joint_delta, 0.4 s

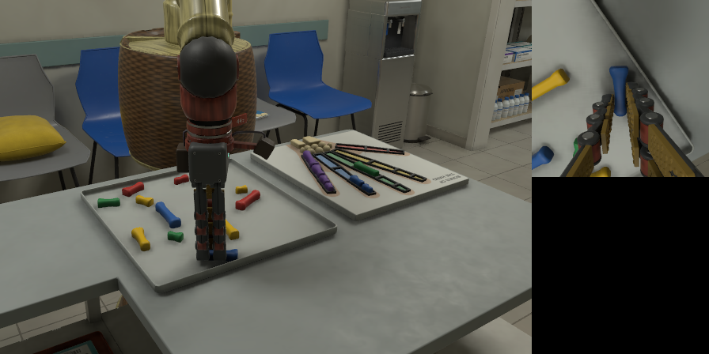R joints 43 62 16 45 0 57 98, 621 -542 850, 0 0 -100, 63 -77 0, 14. Torso joints 278. Base. Camera 1137 -1062 1289, -57 72 -40, 78 63 2

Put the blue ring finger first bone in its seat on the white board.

R499474502517499506490486 B500500500
